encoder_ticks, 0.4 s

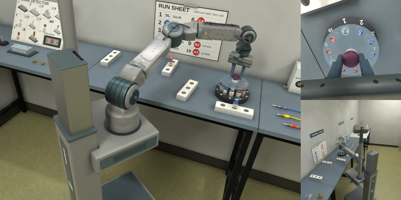R joints -25 66 -77 66 63 89 118, 692 -70 968, 0 0 -100, -42 91 0, 35. Torso joints 486. Base. Camera -390 -805 1651, 49 66 -57, 82 -57 5
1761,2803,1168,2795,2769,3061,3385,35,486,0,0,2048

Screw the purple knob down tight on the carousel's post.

1760,2802,1168,2798,2768,3060,3385,46,486,0,0,2048
